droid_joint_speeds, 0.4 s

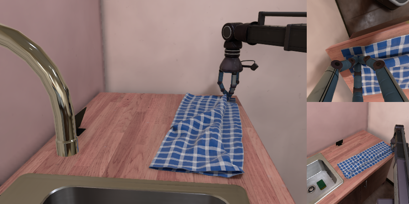R joints 103 144 144 0 -90 -97, -117 -710 36, 0 -1 -100, 99 -10 0, 1, tips 0 -7 147, 7 5 147, -9 5 147. Torso joints 712. Camera 896 -37 369, -63 -71 -30, -75 66 -1

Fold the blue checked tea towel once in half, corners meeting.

[0.03, -0.003, -0.003, 0.01, -0.03, 0.12, 1.00, 0.000, 0.000, 0.000, 0.000, 0.000, 0.000, 0.000, 0.000, 0.000, 0.000]
